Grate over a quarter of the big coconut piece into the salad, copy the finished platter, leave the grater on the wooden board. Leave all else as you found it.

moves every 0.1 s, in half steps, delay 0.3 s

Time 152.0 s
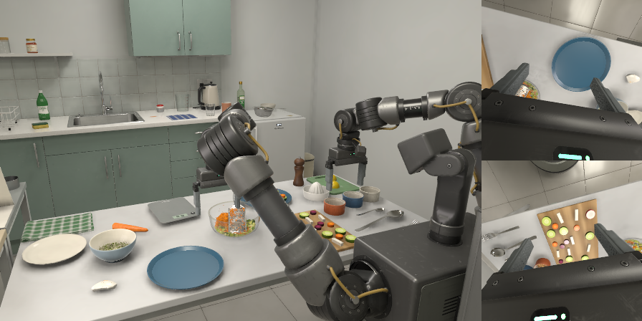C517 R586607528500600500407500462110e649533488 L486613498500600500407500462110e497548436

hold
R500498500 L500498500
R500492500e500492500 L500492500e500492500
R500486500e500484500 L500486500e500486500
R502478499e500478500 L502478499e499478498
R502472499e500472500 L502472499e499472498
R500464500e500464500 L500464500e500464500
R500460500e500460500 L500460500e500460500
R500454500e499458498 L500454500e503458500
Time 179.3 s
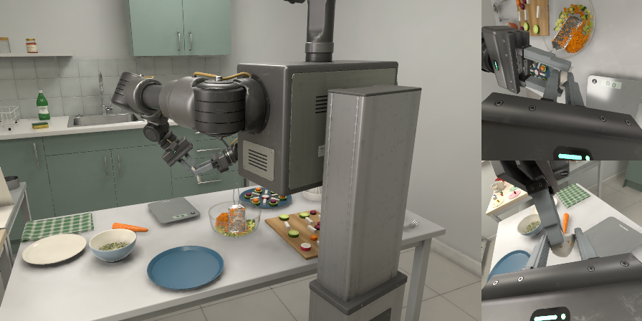C517 R458610580409538485487508599045e576554600 L461610579562578511423563488013e428529509

R498500501501502502523
hold
R500500500500500500500
hold
R517494501
R548482507
R563478512496502495500
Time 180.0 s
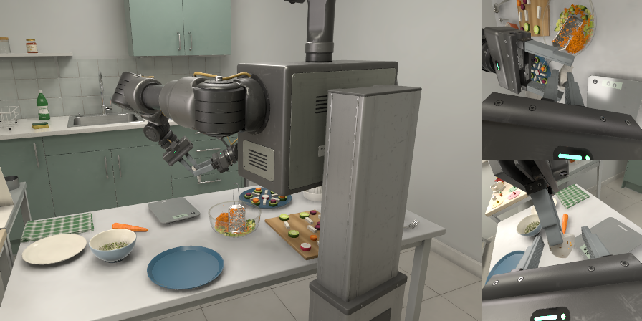C517 R458610580408537485487507599068e576555600 L461610579562578511423563488013e428529509

R555490516490506488500
R539502515484510482496
R524510513481512477500
R516516513478514474496 L502504499505504503500
R514516514478514474500 L513510494513514510500
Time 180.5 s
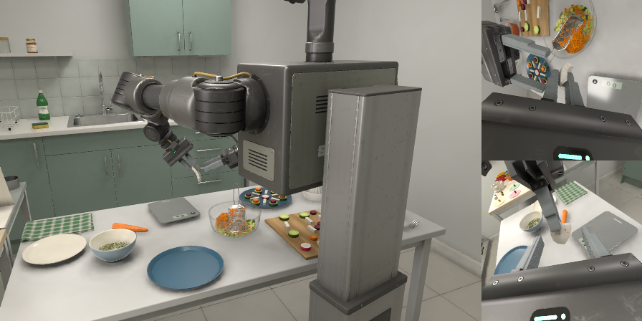C517 R467607582409539486489510599068e586550604 L461610579562578511423563488013e428529509

R516516513478516474500 L522512492520520514500
R519516513481518474500e486472502 L523514491521524516500
R517516514482518476497e483470501 L523514491521524516500
R516518513482518476500e484480500 L522514492523524517500
R516518513481520474500 L523516491521524519500
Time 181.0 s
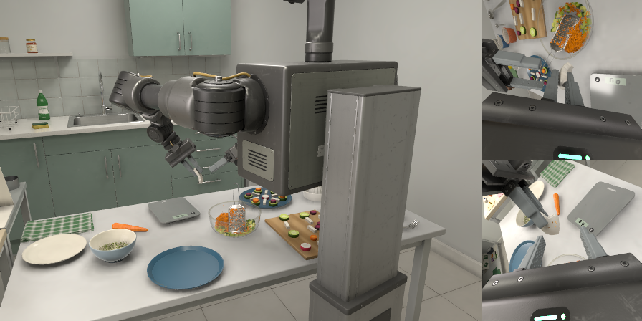C517 R474611586419557487507531595062e587544605 L463612578558581512419558500013e427528508

R517516514484520475500 L528516490520526517500
R517516514484520475496 L531518487518528519500
R519516516485522476500 L528518490518526519500
R519516513486524475500 L525516489518526519500
R519516513488524476500 L525516489517526520500
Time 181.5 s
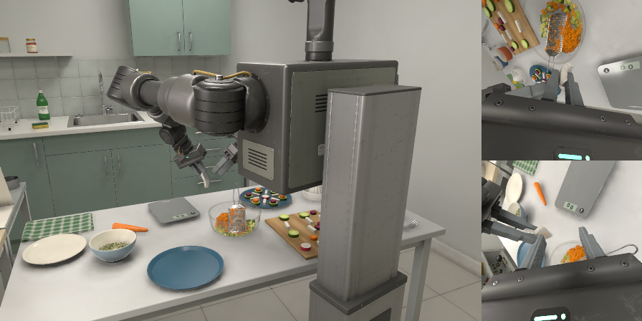C517 R478616590432572490532542585059e582539605 L470616575548586517414542530013e427525507

R517514514489524475496 L525516489517528520500
R519514513488524476500 L525516489514528520500
R517514514488524476500 L526514491514528520500e513500512
R517516514491526477500 L526516491514528520500
R517516514493528477496 L525516489514528520500
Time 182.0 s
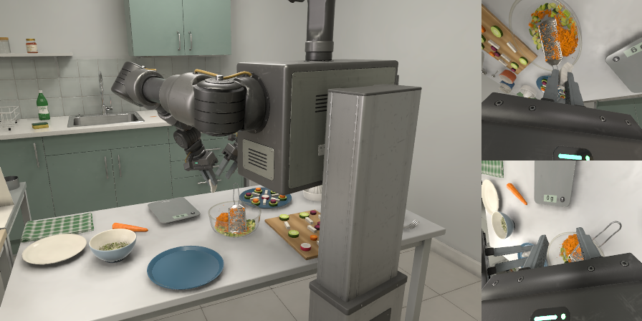C517 R484620593448585493559542569051e577536604 L477621572536591521420519556013e429522510

R519516513495528475500 L525516489512528521500
R520514514495526475500 L525514489511528522500e523508517
R521516516493526477500e466494487 L527514488510528521500e517520514
R521516516496528477500 L527516488510528521500e523516517
R517512514499528477500 L529518488508530522500
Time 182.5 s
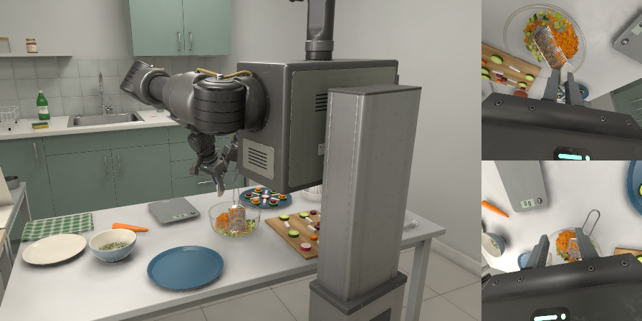C517 R488624597466594496582532548047e569534602 L484625570525594525436497577013e435522514

R518514511499530477500 L529520488508530522500
R519512513500530479500 L526514491508530522500
R519512513500528479500 L523512491507528523500
R518510511500526479500 L521512490504528523500e535512520
R512508508500520484500 L521512490504528523500e533518517
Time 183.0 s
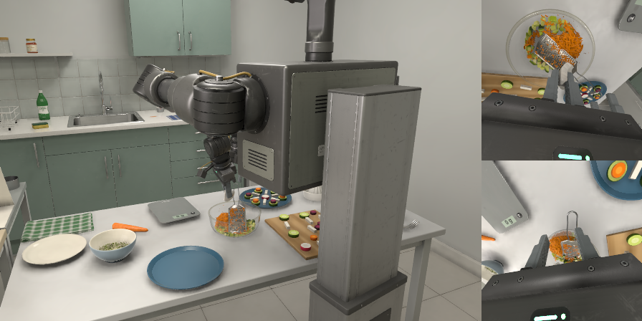C517 R494628601485599498596515524047e559534598 L491630567513595528461479590013e442524520

R505504503 L521512490504526520500e535512517
L518510493504520515500e527510516
Le511506507
hold
hold
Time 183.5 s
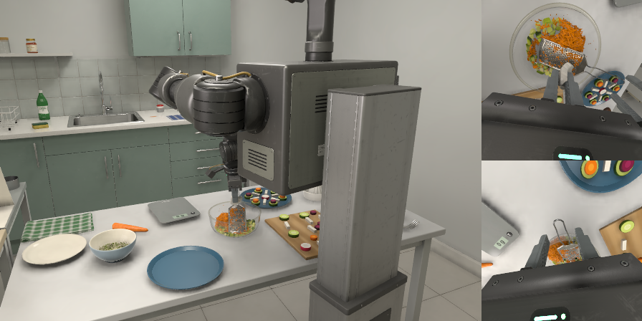C517 R497631604500600500600500504047e552536594 L497633564501595530491470595013e452527525

hold
L500500500
hold
L503500500
hold
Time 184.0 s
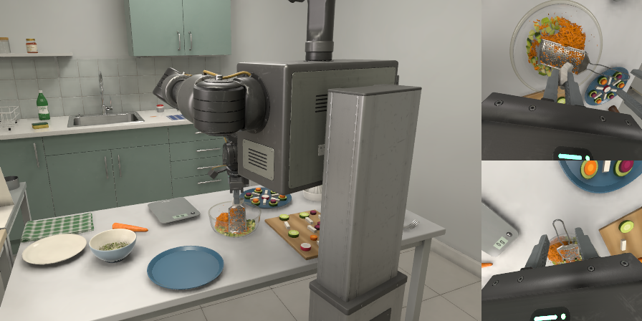C517 R497631604500600500600500504047e552535594 L498634564500595531496469595013e454527526

hold
hold
R498524501 L499510511
R497550503502500499500 L498520523e499530498
R497556503 L499526527e497544497
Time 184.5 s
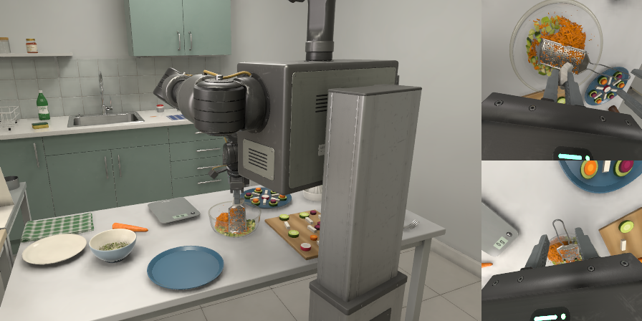C517 R497631604500600500600500505047e552535594 L498634564500595531496469595013e454527526

R497544503 L495524525e504538499
R500526500 L497516515e503520500
R500508500 Le503508500
hold
R502498499500500500460
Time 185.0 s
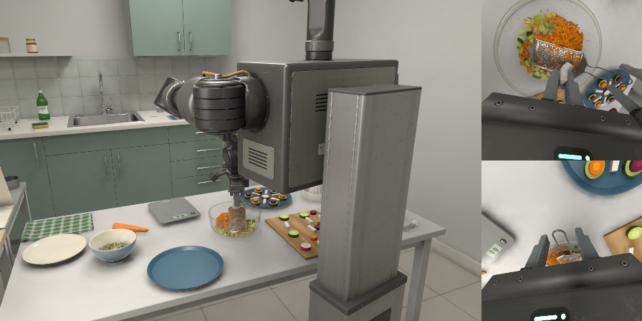C517 R497641604501600500600499505047e549543591 L498639569500595531496469595013e454535526

R500498500500500500460
R500500500500500500460
hold
R500500500500500500468
hold
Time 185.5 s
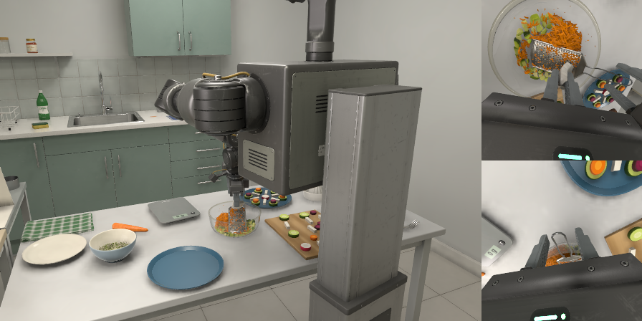C517 R497642604500600500600500505046e549543591 L498639570500595531496469595013e454535526

hold
R500496497
R500492494503500500500
R500490494506500500500 L500506503
R500492494506500500500 L501512507
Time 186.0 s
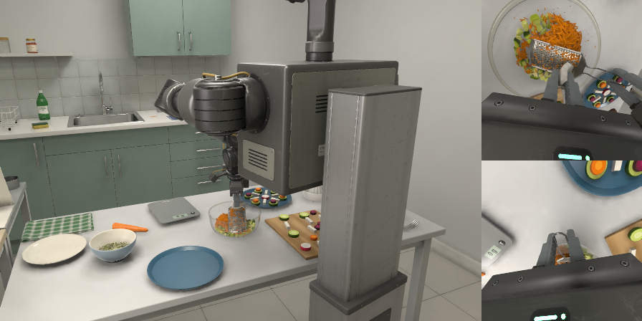C517 R497642604500600500600500505021e548543590 L498639570500595531496469595013e454535526

R500494497 L501514510
L498512510
L500508506
hold
hold
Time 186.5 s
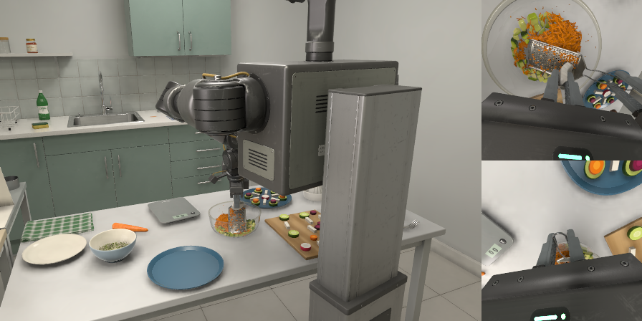C517 R497640603500600504600500505021e550542591 L498641571500595531496469595013e455537526

hold
hold
hold
hold
L501528470
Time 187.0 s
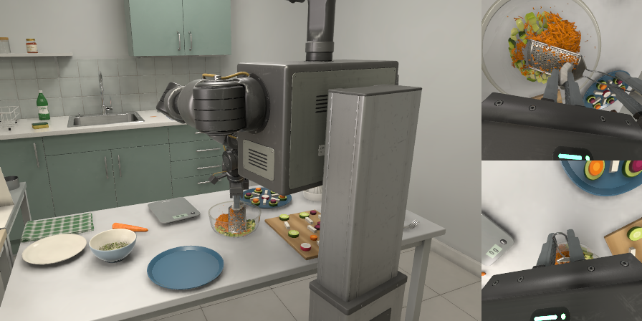C517 R497640604500600504600500504021e550542592 L498642572500595531496469595013e455538526

L502550438
L504560421e475562477
L504550428e476560475
L502530453e487536485
Le496512495
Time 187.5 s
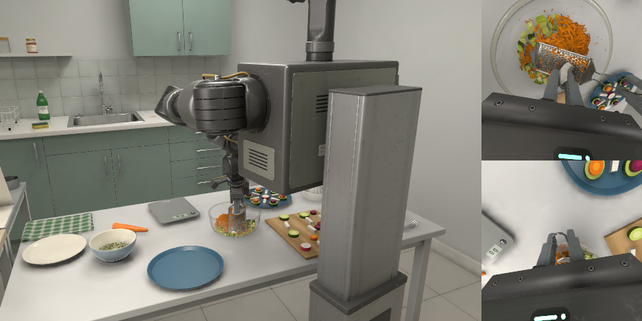C517 R497640604500600504600500504021e550542591 L498647566500595532496468595013e453542525

hold
hold
hold
L497472531
R500498500 L496444561
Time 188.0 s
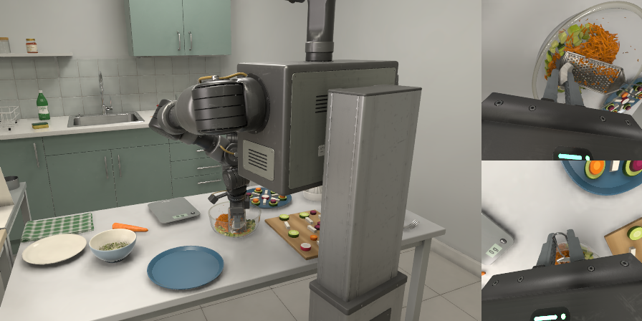C517 R497640603500600504600500505021e550542592 L498653556500595531496469595013e450550521

L496446579
R501500502 L498470572
L500506518
L502534456e494522492
L503554424500500500500
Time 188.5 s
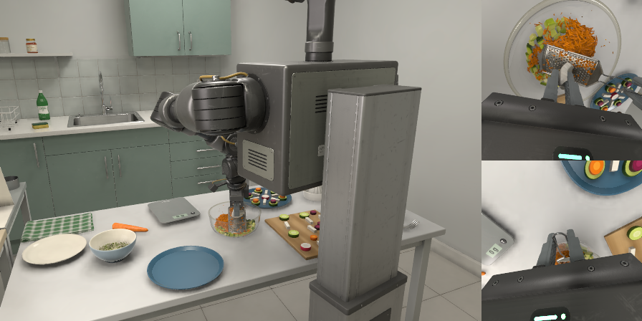C517 R497640604500600504600500505021e550542592 L498645566500595531496469595013e452543523

L502548428
L500504482
L497460537
L497450571
L497468571
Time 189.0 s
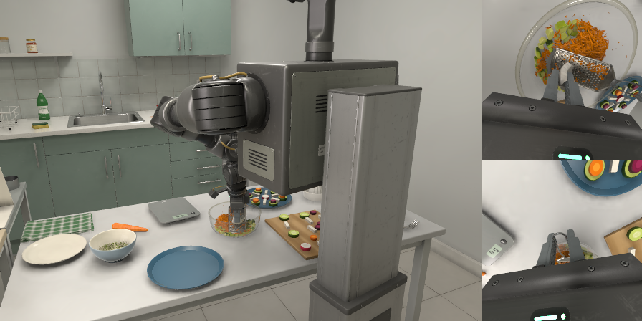C517 R497640604500600504600500505021e550542592 L498652559500595531496469595013e451548522

L500504518e512502505
L502534456e494522492
L503554424e484538485
L502554425
L501536452
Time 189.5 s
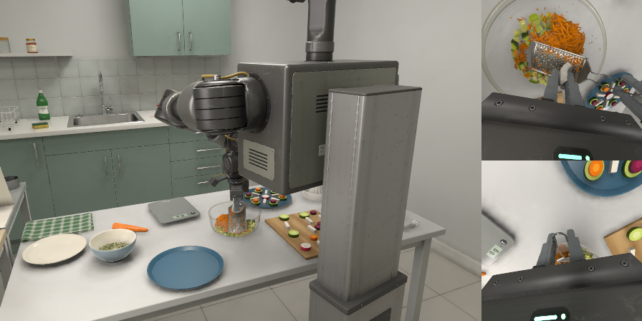C517 R497640604500600504600500504021e550542592 L498644570500595531496469595013e453543524

hold
L502502496
hold
hold
hold
